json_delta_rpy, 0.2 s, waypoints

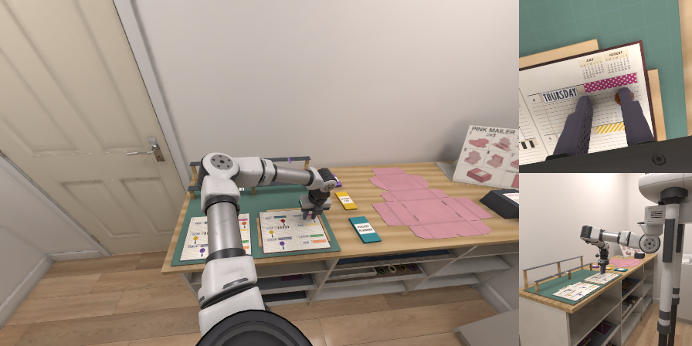R 702 -250 867, 9 3 -100, 2 -100 -3, 29. Base. Camera 255 -5 1477, 78 -5 -63, -7 -100 0

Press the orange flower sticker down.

{"arm": {"position": {"x": 4.0, "y": 8.3, "z": 11.8}, "rotation": {"roll": 0.2, "pitch": -0.2, "yaw": 0.0}}, "base": {"forward": 0.0, "left": 0.1, "turn_left": 0.0}}
